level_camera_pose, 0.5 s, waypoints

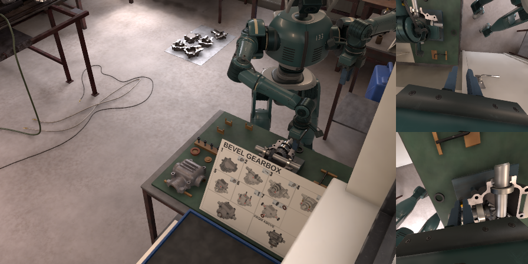R 389 1175 1139, -1 100 1, -58 1 -81, 6. L 544 897 1218, -1 100 0, 71 1 71, 22. Base. Camera 2157, -1 69 72, 100 1 0
R597794535499600501442501419006 L636724555499600500571501571022 B500500500

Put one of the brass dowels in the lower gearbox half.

R597794535499600501442501419000
